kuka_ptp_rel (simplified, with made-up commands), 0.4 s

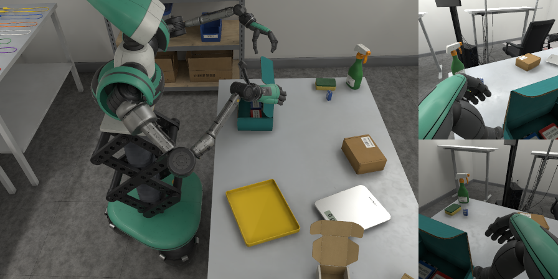R joints 57 38 -46 111 50 -60 60, 559 -16 985, 6 59 -81, 99 9 14, 57, tips 15 11 124, 21 83 126, 4 83 125, -12 83 121, -27 86 109. L joints 30 65 -8 95 97 -59 9, 557 330 986, 6 -60 -80, -99 8 -14, 57, tips 15 -11 125, 21 -83 126, 4 -83 126, -13 -83 122, -28 -85 109. Torso joints 225. Base. Camera 440 -1218 1917, -8 71 -70, 100 5 -6

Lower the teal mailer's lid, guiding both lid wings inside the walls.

R: PTP_REL {A1 12.23, A2 -6.51, A3 -5.04, A4 -14.08, A5 14.65, A6 -4.66, A7 -36.59}
R: GRIP(56.9)
L: PTP_REL {A1 19.74, A2 -9.45, A3 -9.70, A4 -11.30, A5 -4.08, A6 -16.02, A7 -28.48}
L: GRIP(57.1)
